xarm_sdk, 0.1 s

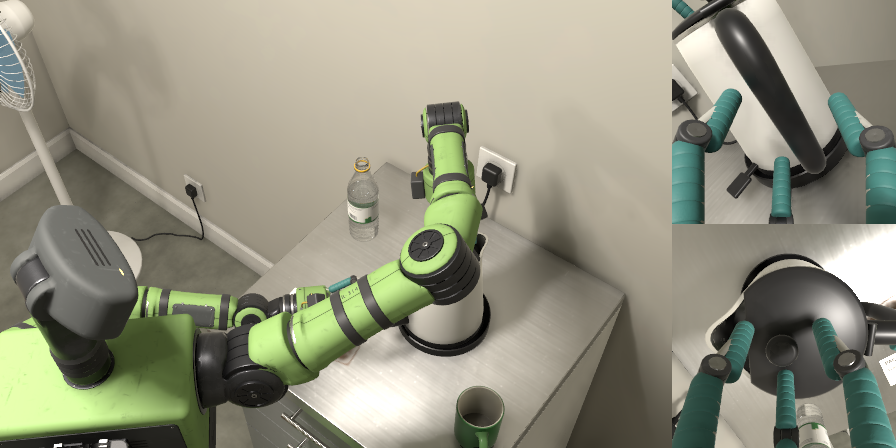R 339 -555 241, -24 -9 -97, -75 65 13, 50. L 299 -418 124, 0 -100 0, -100 0 2, 70. Camera -537 -324 1340, 65 -2 -76, -8 -100 -4
right.set_servo_cartesian([338.6, -555.1, 241.0, 172.3, -12.8, -129.1])
right.set_gripper_position(413)
left.set_servo_cartesian([299.4, -418.0, 124.3, 88.1, -88.9, 1.9])
left.set_gripper_position(583)

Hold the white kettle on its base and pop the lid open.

right.set_servo_cartesian([338.3, -555.0, 240.7, 172.2, -12.8, -129.1])
right.set_gripper_position(418)
left.set_servo_cartesian([299.6, -418.2, 124.4, 91.3, -89.0, -1.3])
